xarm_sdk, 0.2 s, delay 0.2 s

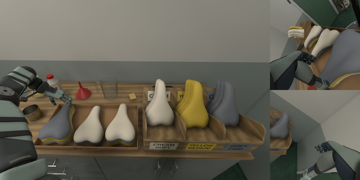R 447 -410 1341, 0 -1 -100, 91 -42 1, 81, tips 13 -10 103, 18 89 104, 3 90 105, -11 90 102. L 404 597 1033, 8 4 -100, -37 93 0, 71, tips 13 3 104, 18 -81 106, 3 -81 105, -11 -82 102. Base. Head 23 41. Camera 132 35 1548, 69 29 -66, 39 -92 0
right.set_servo_cartesian([446.9, -410.1, 1340.9, 179.5, 0.4, 65.3])
right.set_gripper_position(850)
right.move_thumb(12.5, -10.3, 103.3)
right.move_index(17.7, 89.0, 104.3)
right.move_middle(3.3, 89.6, 105.3)
right.move_ring(-10.5, 89.9, 102.2)
left.set_servo_cartesian([403.8, 596.9, 1032.8, 179.8, 5.1, -158.3])
left.set_gripper_position(752)
left.move_thumb(12.7, 2.7, 104.4)
left.move_index(18.0, -80.9, 105.6)
left.move_middle(3.1, -81.3, 105.1)
left.move_ring(-10.7, -81.7, 102.4)
base.move(0.0, 0.0, 0.0)
head.move(22.9, 41.0)

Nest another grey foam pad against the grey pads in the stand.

right.set_servo_cartesian([445.8, -410.1, 1341.4, 179.5, 0.3, 65.3])
left.set_servo_cartesian([400.7, 604.9, 1020.1, 179.9, 4.5, -158.3])
left.set_gripper_position(753)
left.move_thumb(12.8, 2.1, 104.5)
left.move_middle(3.1, -81.5, 105.1)
left.move_ring(-10.7, -81.9, 102.4)
